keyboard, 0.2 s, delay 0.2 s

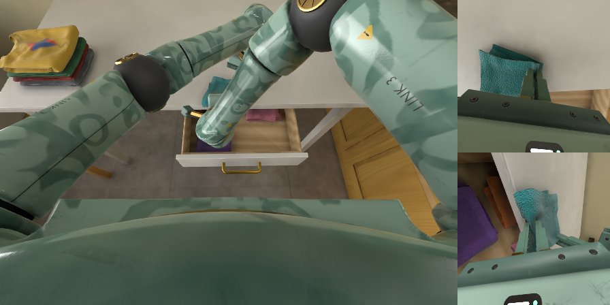R -31 484 370, 1 58 81, -2 -81 58, 9. L 48 466 445, -8 98 16, 94 13 -33, 4. Base. Head 0 69. Camera 1291, 0 93 36, 100 0 0

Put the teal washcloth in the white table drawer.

R> x3 L> x4
